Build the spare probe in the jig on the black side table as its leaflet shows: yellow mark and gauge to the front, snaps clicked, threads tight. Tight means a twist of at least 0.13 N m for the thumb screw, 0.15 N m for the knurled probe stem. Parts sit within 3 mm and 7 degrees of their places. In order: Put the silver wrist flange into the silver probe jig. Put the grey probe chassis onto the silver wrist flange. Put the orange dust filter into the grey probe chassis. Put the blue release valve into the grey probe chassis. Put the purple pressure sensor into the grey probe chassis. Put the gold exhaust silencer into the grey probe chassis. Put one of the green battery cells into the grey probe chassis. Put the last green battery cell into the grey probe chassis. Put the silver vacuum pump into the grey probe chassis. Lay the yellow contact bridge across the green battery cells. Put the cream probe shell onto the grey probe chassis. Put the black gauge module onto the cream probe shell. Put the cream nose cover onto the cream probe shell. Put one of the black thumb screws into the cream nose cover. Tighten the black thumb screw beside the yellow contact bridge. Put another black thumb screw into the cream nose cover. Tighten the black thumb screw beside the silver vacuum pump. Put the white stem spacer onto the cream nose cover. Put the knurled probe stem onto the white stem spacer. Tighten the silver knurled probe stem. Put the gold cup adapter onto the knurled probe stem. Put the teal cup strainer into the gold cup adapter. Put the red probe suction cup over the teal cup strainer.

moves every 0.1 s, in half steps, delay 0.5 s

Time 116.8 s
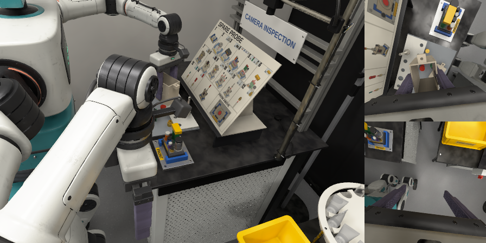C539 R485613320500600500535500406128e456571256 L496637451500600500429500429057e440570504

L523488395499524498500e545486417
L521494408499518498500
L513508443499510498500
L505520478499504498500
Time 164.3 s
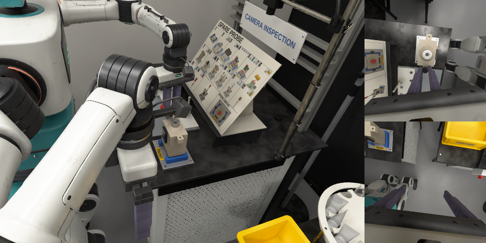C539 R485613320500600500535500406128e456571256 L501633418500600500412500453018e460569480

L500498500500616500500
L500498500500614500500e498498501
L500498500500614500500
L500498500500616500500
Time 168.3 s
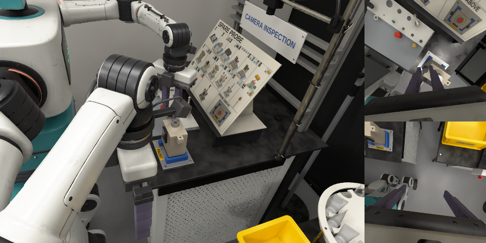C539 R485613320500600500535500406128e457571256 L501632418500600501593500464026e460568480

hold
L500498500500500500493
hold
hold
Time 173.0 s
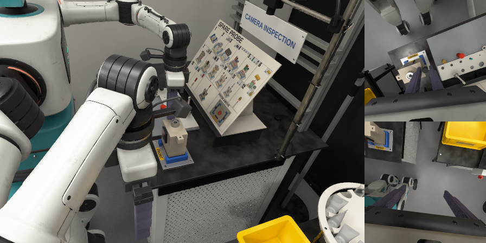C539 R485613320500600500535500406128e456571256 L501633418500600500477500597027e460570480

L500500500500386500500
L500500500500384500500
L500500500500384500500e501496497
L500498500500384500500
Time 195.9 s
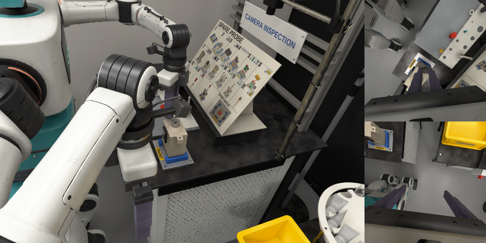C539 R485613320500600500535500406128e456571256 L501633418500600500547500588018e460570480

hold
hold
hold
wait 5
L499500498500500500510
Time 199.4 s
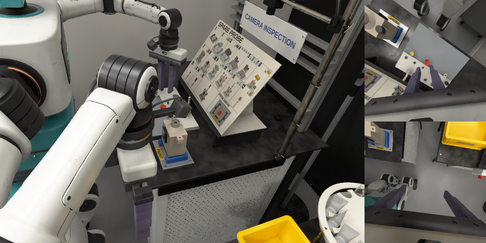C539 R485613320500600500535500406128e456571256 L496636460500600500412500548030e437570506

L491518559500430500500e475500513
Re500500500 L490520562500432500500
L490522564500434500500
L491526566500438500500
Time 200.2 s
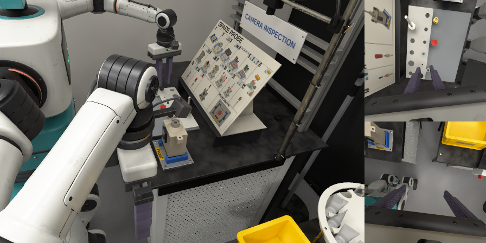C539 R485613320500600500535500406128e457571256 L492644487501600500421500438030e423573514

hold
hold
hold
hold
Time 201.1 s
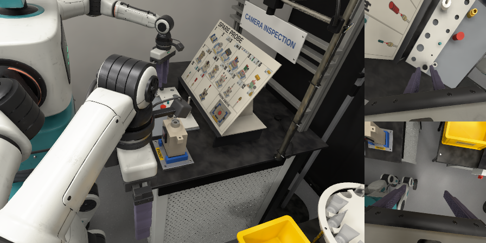C539 R485613320500600500535500406128e456571256 L490653500500600500450500413030e418577516

L500530500
L500524500
L500514500
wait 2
L502500499500500500478
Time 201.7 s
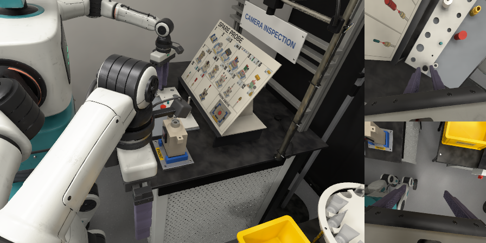C539 R485613320500600500535500406128e456571256 L490657500500600500450500413030e418578516

hold
L500500500
hold
hold
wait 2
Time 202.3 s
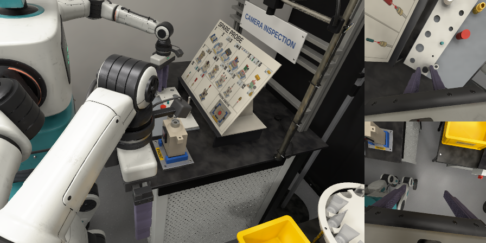C539 R485613320500600500535500406128e456571256 L491660500500600500450500413030e418580515

hold
L501478497500498500500
L503458489500494500500
L507450458500482500500
L514450426500466500500
L519454411500456500500
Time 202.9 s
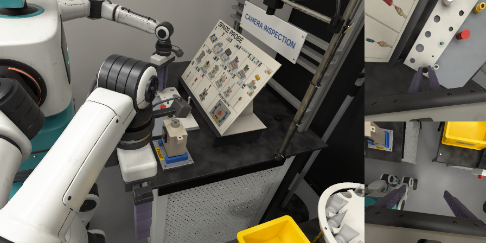C539 R485613320500600500535500406128e456571256 L491660500500600500450500413018e418580515

L518458410498450501500e547482481
L516462411498446501500
L517464413500444500500
L517466415498440501500
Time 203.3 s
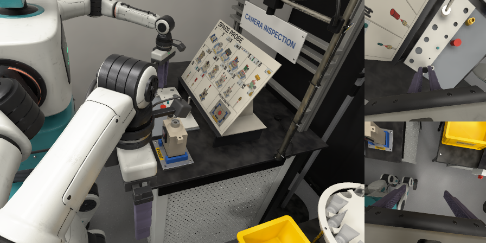C539 R485613320500600500535500406128e456571256 L492651494500600500459500409018e419577515

L518466417498438501500
L516468418500438500500
L515470416500436500500
L518472417499436498500e549484461
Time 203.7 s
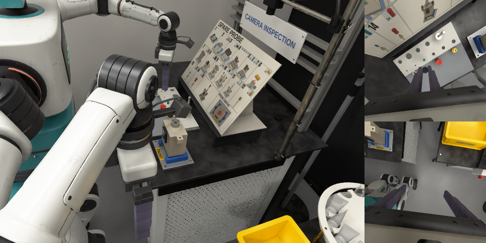C539 R485613320500600500535500406128e456571256 L495642474500600501497501400018e428574511

L516472418499436498500e548480455
L516472418497436499500e547482451
L517474415497436499500e545482447
L518474414500436500500e546482440
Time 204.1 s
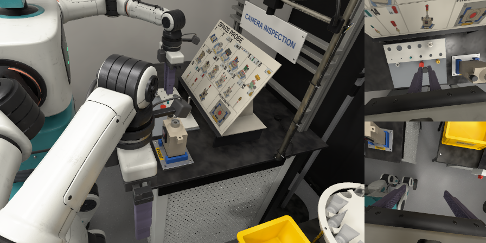C539 R485613320500600500535500406128e456571256 L499635455500600501543501410018e440572504

L518474414500438500500
L517476413499440498500
L518480410499442498500
L518484405499446498500
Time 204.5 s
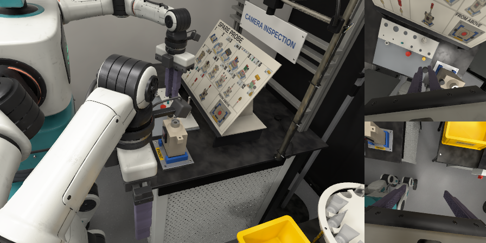C539 R485613320500600500535500406128e456570256 L502628437500600500581500441018e451568493

L519490404499450498500
L519506411499456498500
L516522422499466498500e517502431
L510532454499480498500
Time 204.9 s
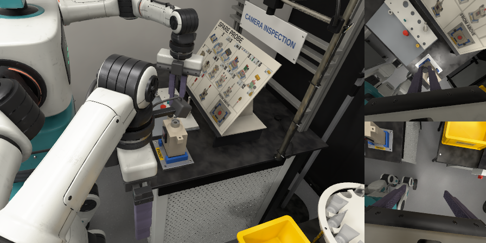C539 R485613320500600500535500406128e457571256 L506623417500600501599500484018e460565479

L503530486499492498500
L501520502
hold
hold
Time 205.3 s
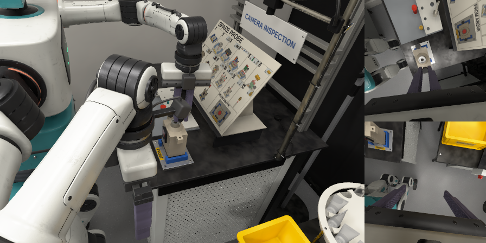C539 R485613320500600500535500406128e457571256 L509623397499600500598501520018e467563460

hold
hold
hold
hold
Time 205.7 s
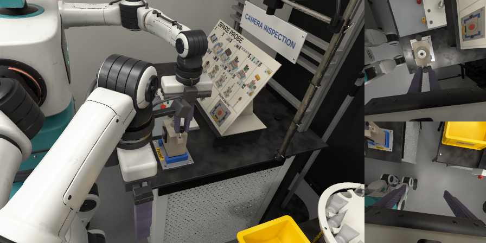C539 R485613320500600500535500406128e456571256 L510628393500600500596500526018e468565455

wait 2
L499502498
L497504499
L497508499
L499510498
L500510500
L500510500
L500510500
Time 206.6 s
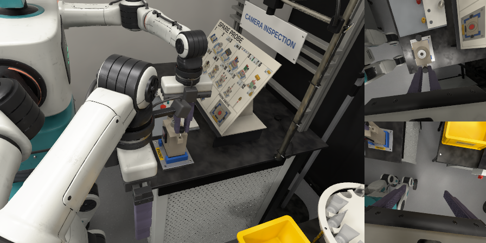C539 R485613320500600500535500406128e456571256 L510628393500600500597500526018e468565455

L500508500
L500506500
L500506500
L500506500
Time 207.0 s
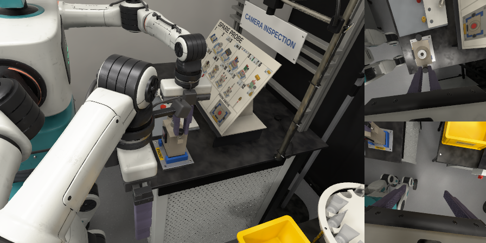C539 R485613320500600500535500406128e456571256 L510630393500600500597500526018e468566455

L500506500
hold
hold
L500502500500550500500
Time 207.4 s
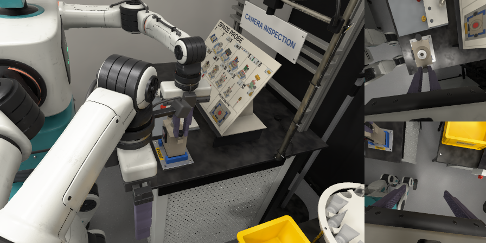C539 R485613320500600500535500406128e456571256 L510632393500600500597500526018e468567455

L500502500500598500500
L500502500500614500500e500496500
L500502500500616500500
L500502500500616500500
L500502500500616500500
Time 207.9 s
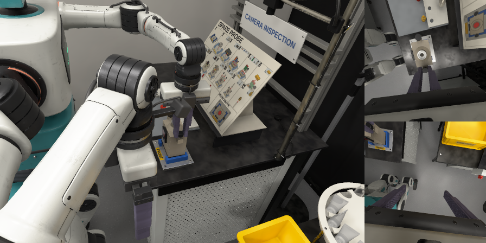C539 R485613320500600500535500406128e456571256 L510632393500600500597500526018e468568455

L502502499500616500500e501498497
L502502499500616500500
L500502500500616500500
L500502500499616498500
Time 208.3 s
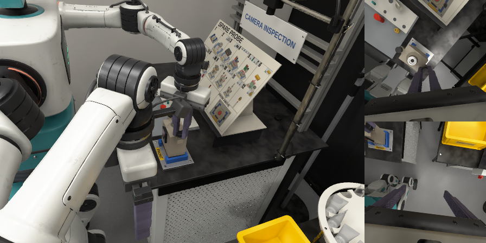C539 R485613320500600500535500406128e456571256 L510632393500600500585500448018e468568456

L502502499500616500500e501498497
L502502499500616500500
L502502499500614500500
L500502500500614500500e500498500
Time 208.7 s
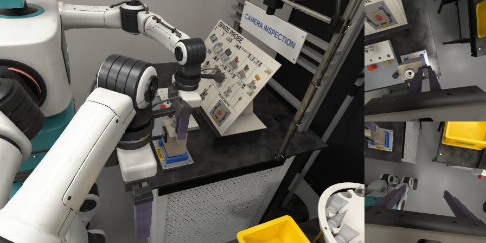C539 R485613320500600500535500406128e456571256 L510633393500600500514500401018e468568455

L500502500500616500500
L500502500500616500500
L500502500500616500500e499502503
L500502500500616500500
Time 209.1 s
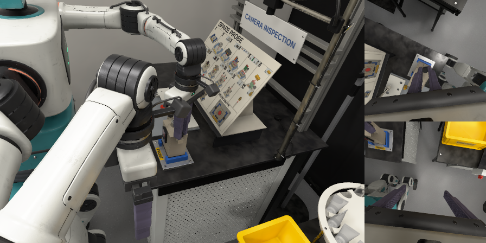C539 R485613320500600500535500406128e457571256 L510633393500600500432500427018e468569455

L500502500500616500500
Re500504500 L499502498500616500500e499498503
L499502498500616500500
L500502500500616500500
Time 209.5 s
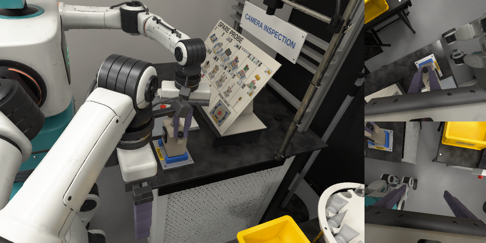C539 R485613320500600500535500406128e457571256 L510633393500600500400500506018e468569455

L500502500498616501500
L500502500500616500500e500498500
L500502500500614500500
L500502500500606500510
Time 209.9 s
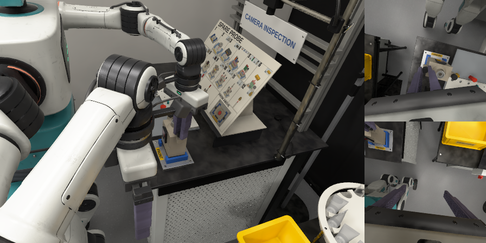C539 R485613320500600500535500406128e456570256 L510633393500600500442500582018e468569455

L500502500500566500508
L500502500500524500500
hold
L500500500500492500500
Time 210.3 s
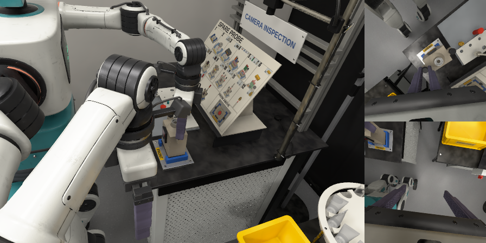C539 R485613320500600500535500406128e456571256 L510633393500600500527500596018e468569455

L500500500500450500500e500494500
L500500500500406500500
L500500500500388500500
L500500500500384500500e501498497
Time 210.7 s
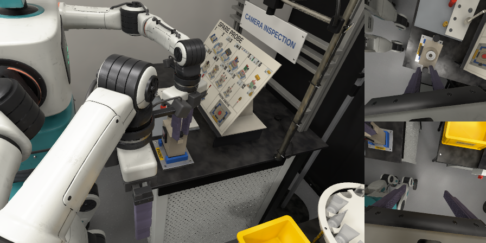C539 R485613320500600500535500406128e456571256 L510633393500600500571500570028e468569455

L500498500500384500500
L500498500500384500500
L500500500500384500500e500500500
L500500500500384500500
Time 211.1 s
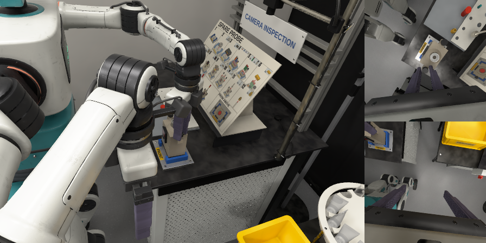C539 R485613320500600500535500406128e456570256 L510633393500600500541500591026e468569455

L500500500500386500500e500496500
L500500500500386500500
L500500500500384500500
L500500500500384500500e500500500
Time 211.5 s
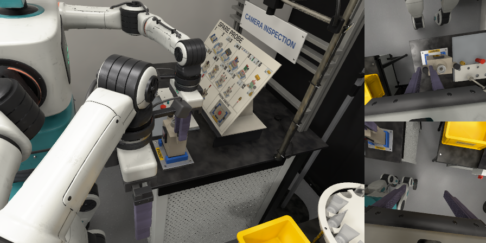C539 R485613320500600500535500406128e456571256 L510633393500600500455500589026e468569455

L500500500500384500500
L500500500500384500500e500498500
L500500500500384500500
L500500500500384500500e501496497
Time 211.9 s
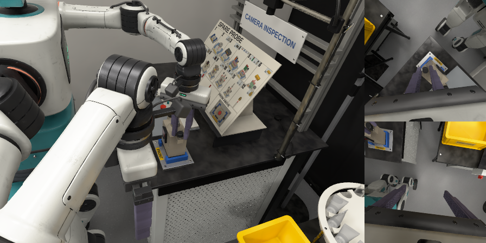C539 R485613320500600500535500406128e456571256 L510633393500600500402500522026e468569455

L500500500500386500500
L500500500500386500500
L500500500498384501500e499498503
L500500500498384501500
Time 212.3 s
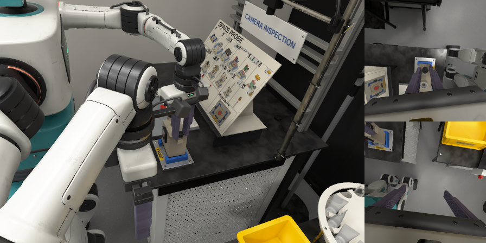C539 R485613320500600500535500406128e456570256 L510633393500600500422500438026e468569455

L500500500500384500500
L499500498500384500500e501498497
L500500500500386500500
L500498500500386500500
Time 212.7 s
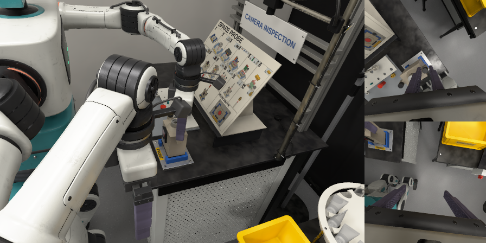C539 R485613320500600500535500406128e456571256 L510633393500600500498500400026e468569455

L500498500500384500500
L500500500500392500482e500496500
L500500500500434500500
L500500500500478500500
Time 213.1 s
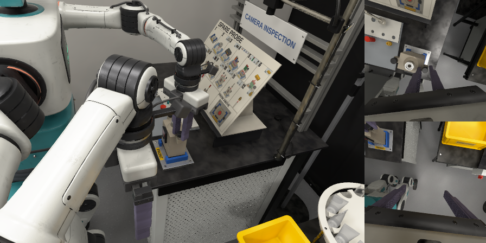C539 R485613320500600500535500406128e456571256 L510633393500600500577500436026e468568455

hold
hold
hold
hold
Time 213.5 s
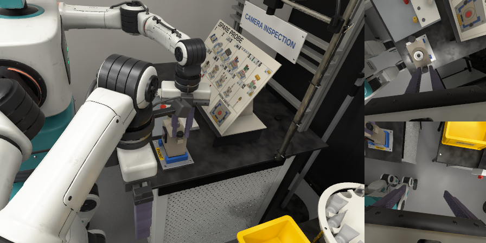C539 R485613320500600500535500406128e457571256 L510633393500600500599500516026e468568455

hold
L500500500499548498500
L500500500499598498500
L500500500500614500500e500500500
L500500500500614500500
L500500500500616500500
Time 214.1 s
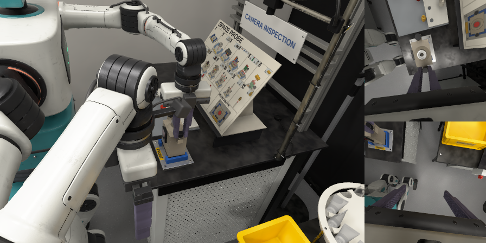C539 R485613320500600500535500406128e456571256 L510633393500600500597500526018e468568455

L500500500500616500500e501496497
L500500500500616500500
L500500500499616498500
L500500500499616498500
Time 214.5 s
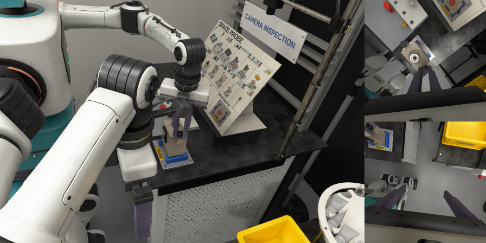C539 R485613320500600500535500406128e456570256 L510633393500600500595500468018e468568455

L500500500500614500500e500496500
L502500499500614500500
L502500499500616500500
L500500500500616500500
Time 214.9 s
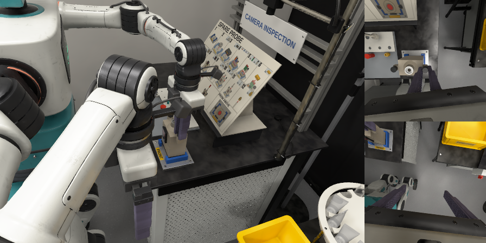C539 R485613320500600500535500406128e456571256 L510633393500600500535500406018e468568455

L502500499500616500500e501498497
L502500499500616500500
L502500499500616500500
L500500500500616500500e500498500
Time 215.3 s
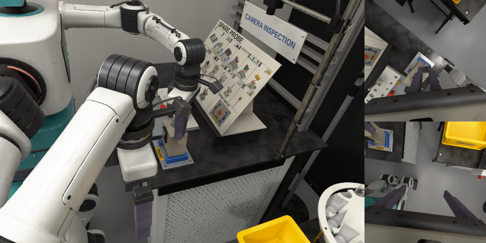C539 R485613320500600500535500406128e456570256 L510633393500600500450500413018e468568456

L500500500500614500500
L500500500500614500500
L500500500500616500500e500496500
L500500500500616500500
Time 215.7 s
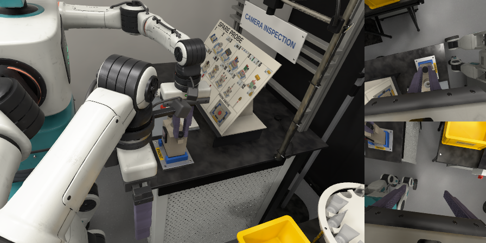C539 R485613320500600500535500406128e456571256 L510633393500600500401500484018e468569455

L500500500500616500500
L500500500500616500500
L499502498500616500500e500496500
L499502498500614500500
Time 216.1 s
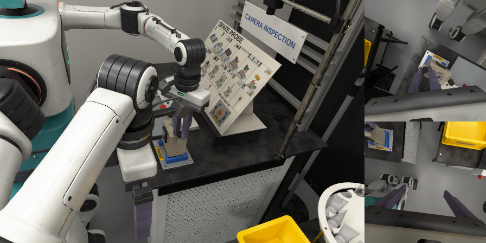C539 R485613320500600500535500406128e457571256 L510633393500600500425500566018e468569455

L500502500500606500510
L500500500500566500508
L500500500500524500500
hold
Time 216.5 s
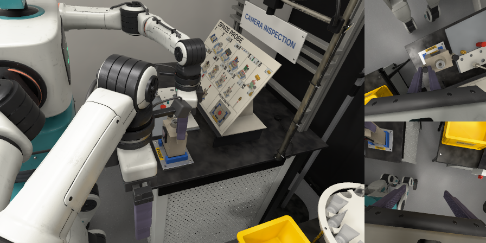C539 R485613320500600500535500406128e457571256 L510633393500600500505500600018e468569456

L500500500500492500500
L500500500500450500500
L500500500500406500500e500498500
L498500501500388500500
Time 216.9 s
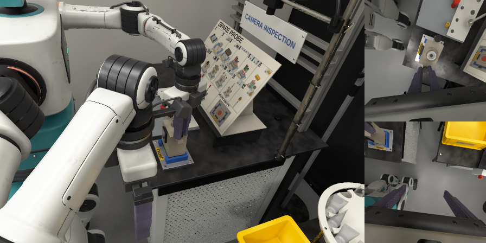C539 R485613320500600500535500406128e456571256 L510633393500600500569500572020e468569455

L501500502500384500500
L500500500500384500500e501496497
L500500500500384500500
L500500500500384500500
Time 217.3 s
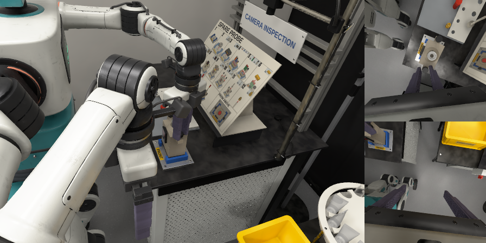C539 R485613320500600500535500406128e456571256 L510633393500600500558500581026e468569455

L500500500500384500500e501494497
L500500500500386500500
L500500500500386500500
L500500500500384500500
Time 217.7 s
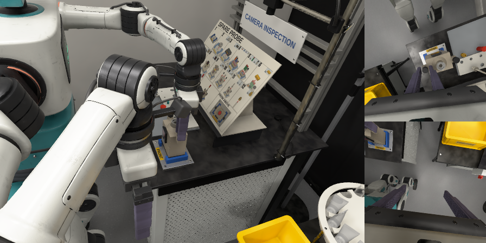C539 R485613320500600500535500406128e456571256 L510633393500600500475500597026e468569456

L500500500500384500500
L500500500500384500500e500498500
L500500500498384501500
L500500500498386501500e500496500
